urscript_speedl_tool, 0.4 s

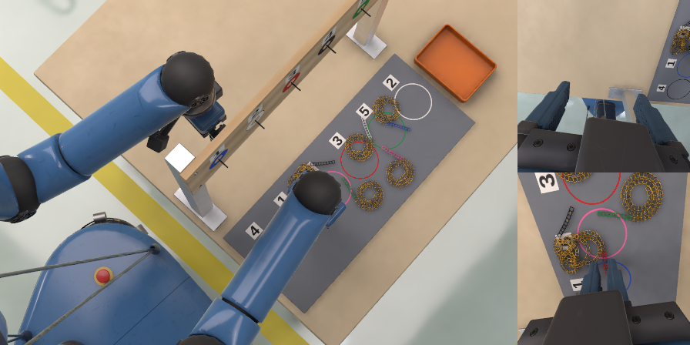R 113 1443 211, 7 99 9, 75 0 -66, 13. L -94 1298 333, 0 100 0, 67 0 -74, 94. Camera 1480, 0 98 18, 100 0 0

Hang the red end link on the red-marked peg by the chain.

speedl(in_tool([-0.005, 0.005, 0.046, 0.00, 0.00, 0.02]), a=5) # right
rq_move(219) # right
speedl(in_tool([0.000, 0.000, 0.000, 0.00, 0.00, 0.00]), a=5) # left
rq_move(0) # left
